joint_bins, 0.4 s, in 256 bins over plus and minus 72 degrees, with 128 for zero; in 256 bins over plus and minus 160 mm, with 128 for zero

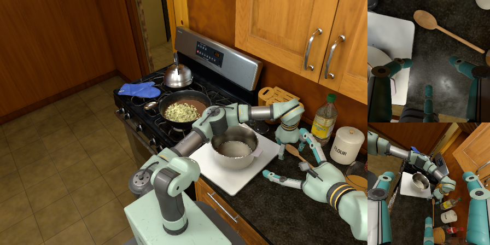R joints 90 49 -21 124 -91 88 -104, 347 -115 465, 30 91 -30, 95 -27 13, 142, tips 0 -82 147, 71 41 147, -71 41 147. L joints 98 13 -87 60 -130 115 -34, 645 95 138, 14 3 -99, 73 -68 9, 81, tips 0 55 147, 39 -23 146, -40 -23 146. Torso joints 368. Camera -143 -381 1061, 40 65 -65, 80 -59 -9

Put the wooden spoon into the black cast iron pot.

128 128 128 128 128 128 128 255 128 128 128 128 128 128 128 128 128 117 121 137 120 117 111 159 89 128 117 122 122 131 121 138 133 120 128
